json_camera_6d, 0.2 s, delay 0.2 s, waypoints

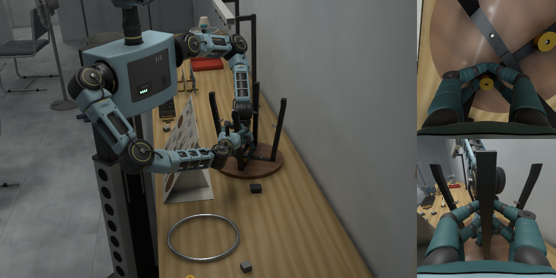R 111 -35 1821, 35 -44 83, 94 11 -34, 15, tips 19 -15 131, 19 16 130, -19 16 130, -19 -16 130. L 140 76 1984, 1 85 53, 86 -27 42, 0, tips 19 8 128, 19 -5 126, -19 -18 131, -19 19 131. Base. Camera 1025, -5 -89 -46
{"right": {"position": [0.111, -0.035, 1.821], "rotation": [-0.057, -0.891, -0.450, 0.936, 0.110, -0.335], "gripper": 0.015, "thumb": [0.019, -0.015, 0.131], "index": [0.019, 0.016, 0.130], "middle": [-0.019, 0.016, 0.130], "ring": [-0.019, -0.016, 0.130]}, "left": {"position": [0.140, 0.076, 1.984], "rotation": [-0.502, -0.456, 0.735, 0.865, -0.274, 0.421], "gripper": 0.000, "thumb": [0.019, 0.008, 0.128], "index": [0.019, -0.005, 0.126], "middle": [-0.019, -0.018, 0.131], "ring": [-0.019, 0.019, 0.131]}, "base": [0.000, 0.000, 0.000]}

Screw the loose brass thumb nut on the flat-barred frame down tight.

{"right": {"position": [0.111, -0.035, 1.821], "rotation": [-0.054, -0.889, -0.454, 0.940, 0.108, -0.323], "gripper": 0.001, "thumb": [0.019, -0.007, 0.127], "index": [0.019, 0.004, 0.125], "middle": [-0.019, 0.002, 0.125], "ring": [-0.019, -0.004, 0.126]}, "left": {"position": [0.140, 0.076, 1.984], "rotation": [-0.468, -0.469, 0.749, 0.884, -0.257, 0.391], "gripper": 0.012, "thumb": [0.019, 0.015, 0.130], "index": [0.019, -0.015, 0.129], "middle": [-0.019, -0.014, 0.129], "ring": [-0.019, 0.014, 0.129]}, "base": [0.000, 0.000, 0.000]}
